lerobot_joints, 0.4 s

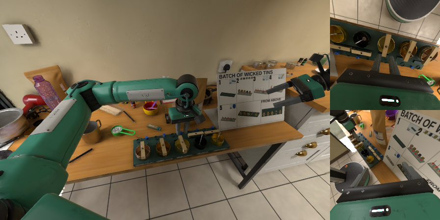R joints -61 135 54 72 164 -69 98, 697 -265 233, 3 77 -64, 100 -4 0, 100. L joints 88 30 -81 110 -89 98 -68, 515 73 108, 0 0 -100, -53 85 0, 24. Torso joints 463. Base. Head 18 38. Camera 137 26 517, 75 24 -62, 31 -95 0
{"right_j1.pos": -60.8, "right_j2.pos": 134.6, "right_j3.pos": 53.6, "right_j4.pos": 71.9, "right_j5.pos": 163.8, "right_j6.pos": -69.5, "right_j7.pos": 98.3, "right_grip.pos": 91, "left_j1.pos": 88.1, "left_j2.pos": 29.6, "left_j3.pos": -80.8, "left_j4.pos": 109.6, "left_j5.pos": -88.9, "left_j6.pos": 98.4, "left_j7.pos": -68.0, "left_grip.pos": 22, "t1.pos": 463.3, "forward.pos": 0.0, "left.pos": 0.0, "turn_left.pos": 0.0, "pan.pos": 17.9, "tilt.pos": 37.9}

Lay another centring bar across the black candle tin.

{"right_j1.pos": -60.8, "right_j2.pos": 134.6, "right_j3.pos": 53.6, "right_j4.pos": 71.9, "right_j5.pos": 163.8, "right_j6.pos": -69.5, "right_j7.pos": 98.3, "right_grip.pos": 91, "left_j1.pos": 88.8, "left_j2.pos": 28.3, "left_j3.pos": -80.5, "left_j4.pos": 107.3, "left_j5.pos": -88.4, "left_j6.pos": 98.9, "left_j7.pos": -52.1, "left_grip.pos": 22, "t1.pos": 463.3, "forward.pos": 0.0, "left.pos": 0.0, "turn_left.pos": 0.0, "pan.pos": 17.8, "tilt.pos": 38.0}
